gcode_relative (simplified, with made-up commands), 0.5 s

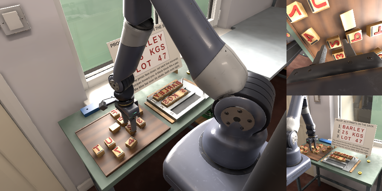R 413 109 50, 0 0 -100, 100 -4 0, 49. Base. Camera -56 364 621, 63 -46 -63, -64 -77 -8

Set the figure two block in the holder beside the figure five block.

G91 G1 X0.7 Y0.2 Z-17.7
